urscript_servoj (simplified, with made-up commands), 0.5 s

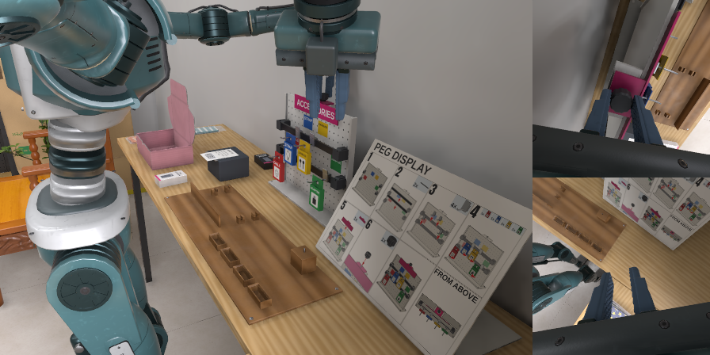R joints 55 112 -39 128 -57 75 -30, 307 -354 440, 25 33 -91, 79 -61 -1, 22. L joints 84 22 -73 49 78 -97 127, 620 212 321, -1 -2 -100, -98 -19 1, 27. Torso joints 501. Base. Camera 31 -830 574, 34 85 -39, 93 -37 0
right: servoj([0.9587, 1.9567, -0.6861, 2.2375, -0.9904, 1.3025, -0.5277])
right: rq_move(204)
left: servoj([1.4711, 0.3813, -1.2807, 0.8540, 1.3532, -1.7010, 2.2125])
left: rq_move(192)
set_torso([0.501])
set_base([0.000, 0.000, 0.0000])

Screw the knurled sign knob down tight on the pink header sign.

right: servoj([0.9584, 1.9533, -0.6697, 2.2309, -0.9835, 1.3167, -0.5234])
left: servoj([1.5082, 0.3808, -1.3534, 0.8422, 1.4152, -1.6836, 1.7760])
left: rq_move(255)
set_torso([0.496])
set_base([0.000, 0.000, 0.0001])
